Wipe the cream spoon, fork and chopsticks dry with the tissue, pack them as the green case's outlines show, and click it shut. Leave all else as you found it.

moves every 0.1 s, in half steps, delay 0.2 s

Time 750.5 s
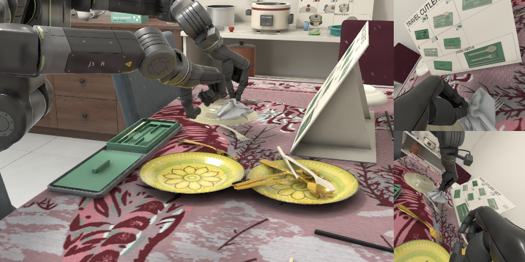C518 R506576515522594527559466573009t518530606i518564608m507544574r490541566l478539560e417529445 L526588580500600499405500469000t516459625i524449626m505455625r490457556l478458551e483536649

L498554500
L498542500
L498534502
L498524502
L498518502
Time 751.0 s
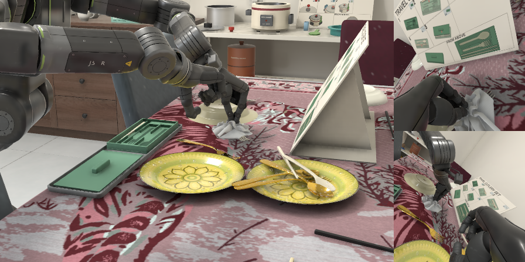C518 R506576515522594527559466573009t518530606i518564608m507544574r490541566l478539560e417528445 L525601579500600500405500468000t516459625i524449626m505455625r490457556l478458551e482543648

L500508502
hold
hold
hold
hold
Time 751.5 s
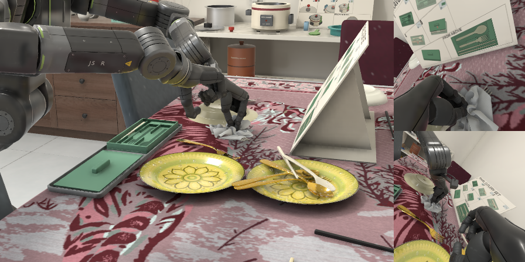C518 R506576515522594527559466573009t518530606i518564608m507544574r490541566l478539560e417528445 L525605579500600500405500469000t516459625i524449626m505455625r490457556l478458551e482545647

hold
hold
L500498502
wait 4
L503500494
L506500487
L507502481e505496474
L507502481
L507502481
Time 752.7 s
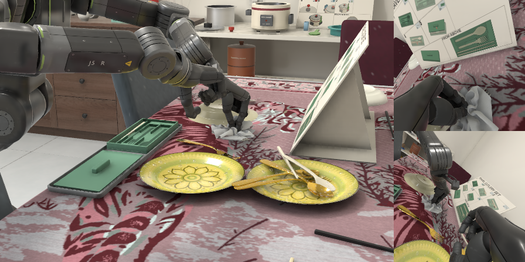C518 R506576515522594527559466573009t518530606i518564608m507544574r490541566l478539560e417529445 L526605577500600500405500468000t516459625i524449626m505455625r490457556l478458551e482544645

L507504481
L507504481
L507504481
L507504481
L507502483
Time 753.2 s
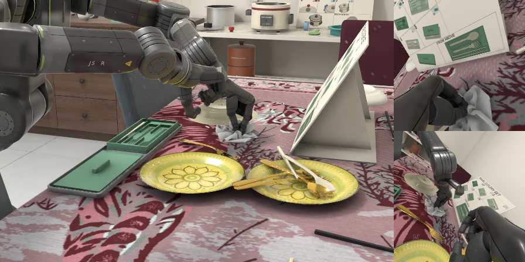C518 R506576515522594527559466573009t518530606i518564608m507544574r490541566l478539560e417529445 L529606571500600500405500469000t516459625i524449626m505456624r490457556l478458551e482545639

L504500491
hold
Lt501481493i497511496
Lt501483494i497510496m500504498
Lt500488496i498507497m500501499l500500499
L500492502t500489496
